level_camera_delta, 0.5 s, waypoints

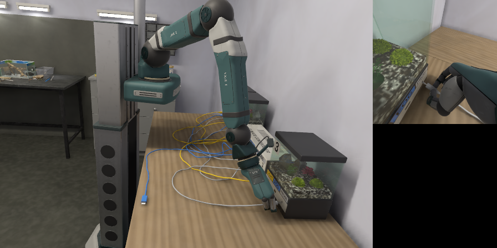R 290 472 602, 45 88 17, 5 17 -98, 0, tips 18 35 106, 19 55 109, 7 45 62. Base. Camera 491, 3 35 94, 100 -8 0

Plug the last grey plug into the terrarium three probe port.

R506500501500499500500t502517490i504484490m500500501 B500500500
